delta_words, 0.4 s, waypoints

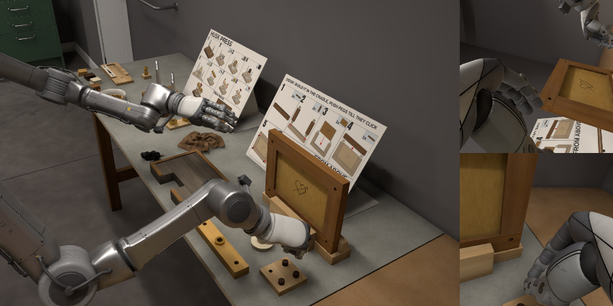R 146 712 726, 18 92 34, 97 -9 -24, 0, tips 18 44 132, 18 57 132, 7 49 68, -11 47 60. L -10 585 1062, 87 49 -4, -30 59 75, 54, tips 13 -16 134, 25 -86 135, 6 -86 135, -11 -87 131. Base. Camera 791, 0 53 85, 100 0 0

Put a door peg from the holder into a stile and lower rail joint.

R right 8 up 1 away 3 tipaway 10 cw 11 tipleft 3t499498502i499503503m499498513r500497511 L right 0 open 1t500500500i500500500m500500500r500500500 B500500500
